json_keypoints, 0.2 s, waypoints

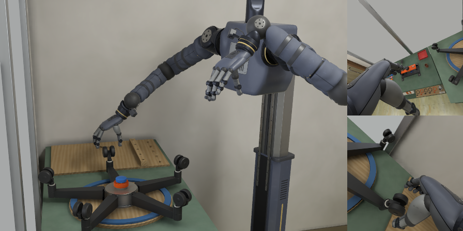R 529 -363 148, 2 -5 -100, 98 -21 3, 85, tips 15 -3 124, 21 97 126, 4 97 126, -13 97 121, -27 96 107. L 440 330 509, 0 0 -100, -100 0 0, 96, tips 15 12 123, 21 -106 124, 4 -106 125, -13 -107 122, -28 -104 102. Base. Camera 1241 1353 796, -50 -82 -27, -86 52 2
{"right": {"points": [526.7, -357.4, 267.7, 477.6, -352.3, 146.5, 579.8, -374.2, 149.3], "thumb": [14.9, -2.8, 124.4], "index": [21.3, 96.7, 125.5], "middle": [3.8, 96.7, 125.6], "ring": [-12.7, 96.8, 121.5], "little": [-27.3, 95.6, 106.7]}, "left": {"points": [440.2, 329.6, 628.8, 382.1, 329.6, 508.9, 498.1, 329.7, 508.8], "thumb": [15.1, 12.0, 123.1], "index": [21.1, -105.7, 124.2], "middle": [4.0, -106.2, 125.3], "ring": [-12.6, -106.9, 121.5], "little": [-28.2, -104.4, 102.2]}, "base": [0.0, 0.0, 0.000]}

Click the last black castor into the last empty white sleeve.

{"right": {"points": [523.1, -356.3, 296.6, 474.0, -351.1, 175.4, 576.0, -373.0, 178.1], "thumb": [15.5, -3.3, 124.9], "index": [21.3, 96.6, 125.6], "middle": [3.8, 96.9, 125.7], "ring": [-12.7, 96.8, 122.0], "little": [-27.7, 97.0, 106.5]}, "left": {"points": [440.0, 329.8, 628.8, 382.0, 329.8, 508.8, 498.0, 329.8, 508.8], "thumb": [15.0, 12.0, 123.1]}}
